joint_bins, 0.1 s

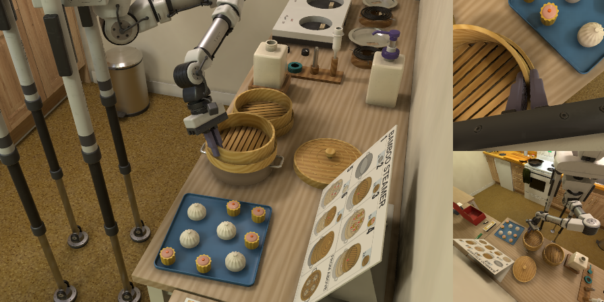R joints -16 103 103 137 120 64 -81, 520 -328 110, 30 -36 -88, -76 -65 0, 7. Torso joints 668. Base. Camera 537 -1369 972, 0 77 -64, 100 -3 -3

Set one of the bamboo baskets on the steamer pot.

128 128 128 128 128 128 128 70 128 128 128 128
